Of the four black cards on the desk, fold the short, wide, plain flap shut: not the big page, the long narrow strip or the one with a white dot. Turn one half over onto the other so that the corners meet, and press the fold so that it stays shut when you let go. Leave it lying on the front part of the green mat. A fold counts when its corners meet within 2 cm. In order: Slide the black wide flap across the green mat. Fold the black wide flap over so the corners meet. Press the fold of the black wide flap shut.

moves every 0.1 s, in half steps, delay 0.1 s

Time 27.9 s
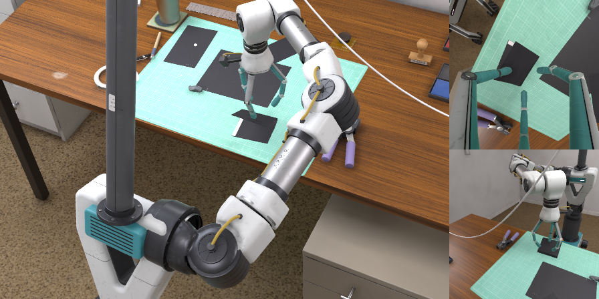C549 R499861601500600500539500592063t500462700i533519699m467519699e536781520

R492550483
R496544491
R497534495
R497526497
hold
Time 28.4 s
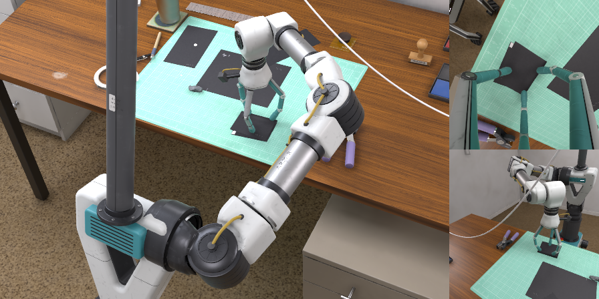C549 R497870598500600500539500592063t500462700i533519699m467519699e538783519

Ri501502501
Rm500501501
Ri501504502
Ri502504502
hold
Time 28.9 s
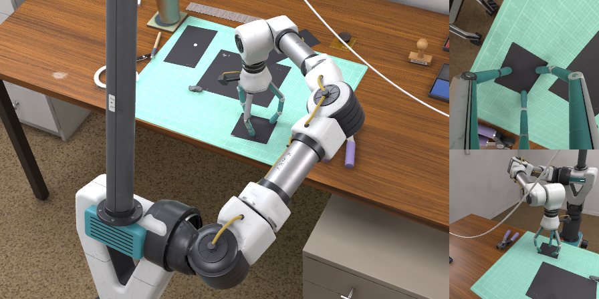C549 R497872598499600501539500592063t500462700i532517699m467519700e539784519

Ri502504501
R498504500m499501500
R498508500
R498510500i502503500
R500510500
R500510500i503503500
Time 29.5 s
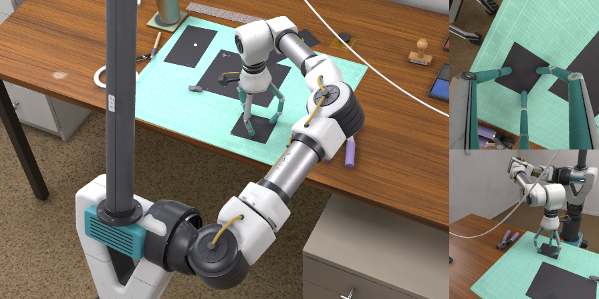C549 R497872598499600501539499592063t500462700i532519699m467519699e539785519

R500510500
R500512500i503503501
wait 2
R498504500i504503501
R500506500
R500502500
R500496500
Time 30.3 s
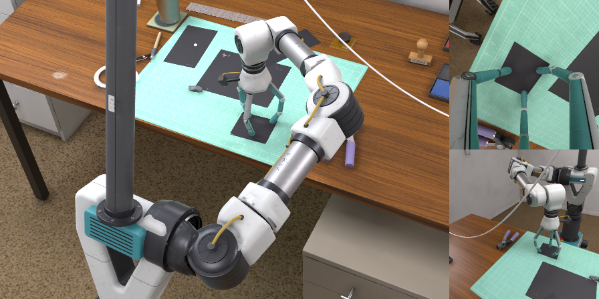C549 R497873598500600501539500592063t500462699i533519699m467519699e539785520

R500486500i504503502m499502501
R498476499
R497458495501500498500
R493440489505500497500t500497500i504503500m497501500
R487420474513500495500t500491500i507504499m493503499
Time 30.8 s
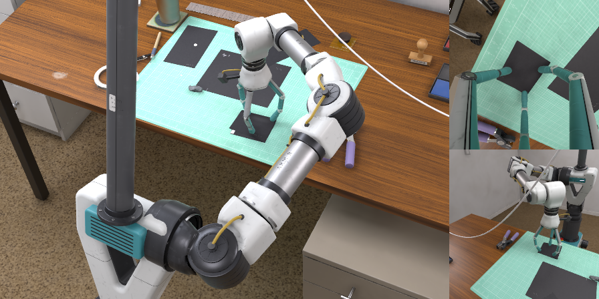C549 R497869598500600501539499592067t500462699i536522701m466521700e539784519

R482406459520500491500t500486500i509505499m489505499
R473396443530500487500t500484500i512506499m486507500e524414430
R469392433535500485500t500486500i511506499m487507500
R468392428537500485500t500491500
R469400432535500485500i504502500
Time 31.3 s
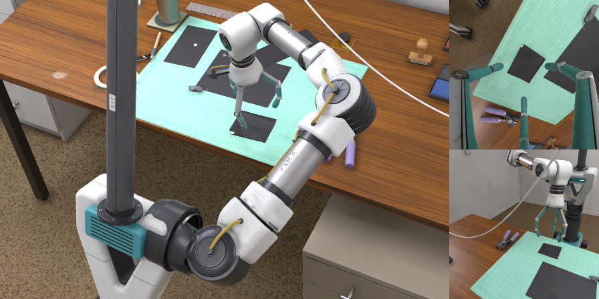C549 R494851590507598518538481590105t500441700i551530699m449529700e542770509

R474418445530500488500
R482440459520500491500
R488464476513500495500
hold
hold
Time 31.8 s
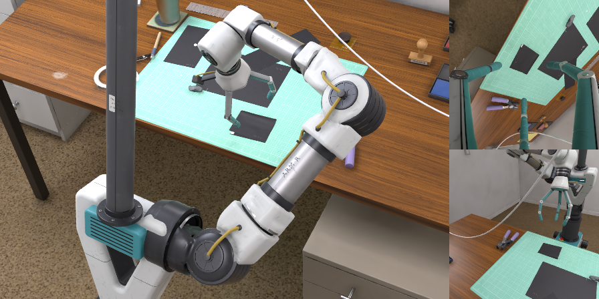C549 R491837582514593535536463586110t500439700i553531700m447530699e544758496

hold
hold
hold
hold
hold
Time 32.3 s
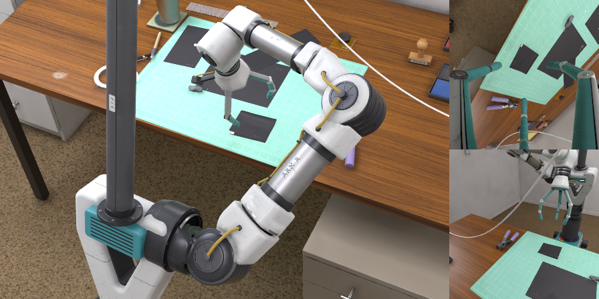C549 R491837582514593535536462585110t500439700i553531700m447530699e544757496

hold
hold
hold
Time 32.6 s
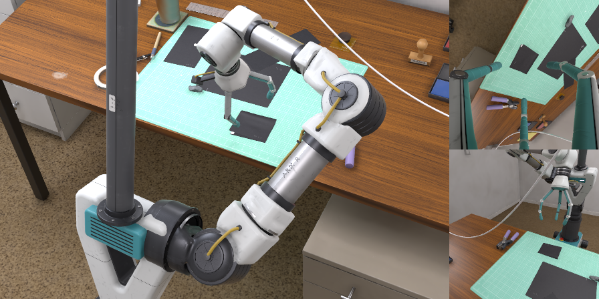C549 R491837582514593535536462585110t500439700i553531700m447530699e544757496

hold
hold
hold
hold
hold
R498498499
done
